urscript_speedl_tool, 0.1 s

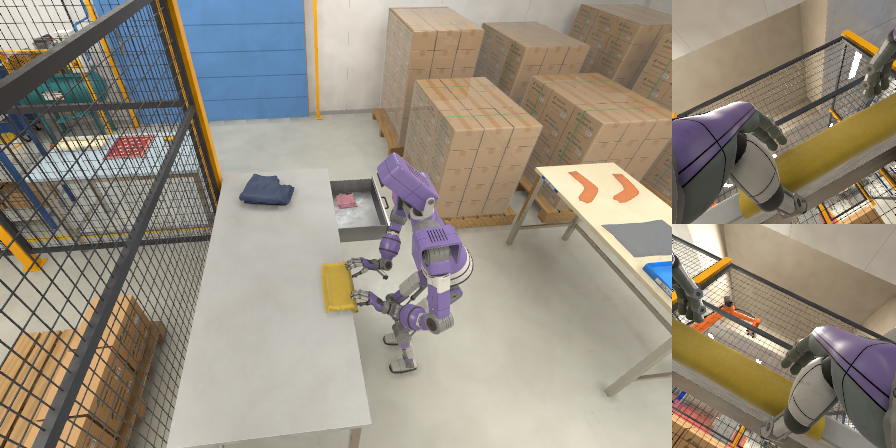R 89 1468 1216, -89 30 -35, -28 -95 -11, 71, tips 15 4 125, 21 90 125, 4 90 125, -13 90 121. L 109 1468 1042, -94 30 14, 30 95 -5, 70, tips 15 -5 124, 21 -89 125, 4 -89 125, -13 -90 122. Base. Camera 2262, 0 68 74, 100 -1 0

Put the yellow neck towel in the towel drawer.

speedl(in_tool([-0.006, 0.004, 0.019, -0.13, 0.01, 0.00]), a=5) # right
rq_move(64) # right
set_thumb([0.000, 0.000, 0.000]) # right
set_index([0.000, 0.000, 0.000]) # right
set_middle([0.000, 0.000, 0.000]) # right
set_ring([0.000, 0.000, 0.000]) # right
speedl(in_tool([-0.005, -0.004, 0.019, 0.12, 0.00, 0.00]), a=5) # left
rq_move(64) # left
set_thumb([0.000, 0.000, 0.000]) # left
set_index([0.000, 0.000, 0.000]) # left
set_middle([0.000, 0.000, 0.000]) # left
set_ring([0.000, 0.000, 0.000]) # left
set_base([0.000, 0.000, 0.00])
